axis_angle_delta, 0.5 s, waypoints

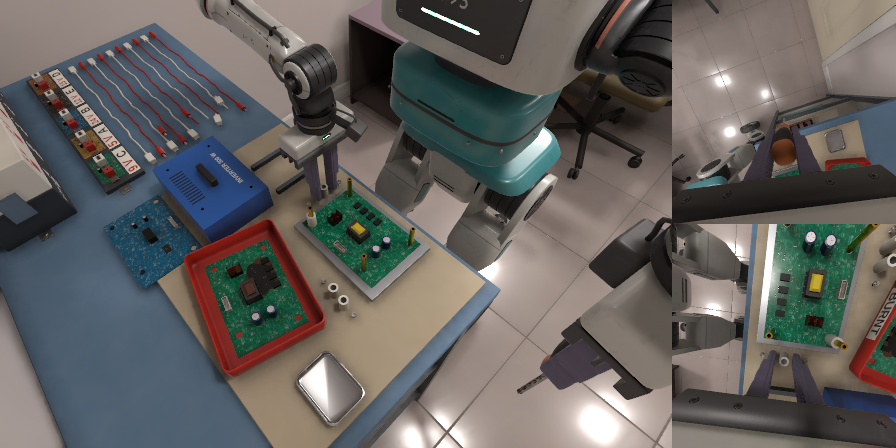R 324 -100 31, 0 0 -100, 100 0 0, 30. L 406 362 253, 0 0 -100, 98 -18 0, 29. Base. Camera 615 302 614, -35 -45 -82, -74 67 -5

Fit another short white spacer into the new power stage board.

right position: 0.0 0.0 0.7; rotation: 0.27 -0.94 -0.20 0.1; gripper: 0.0
left position: 0.0 0.0 0.0; gripper: 0.0
base: 0.0 0.0 0.0
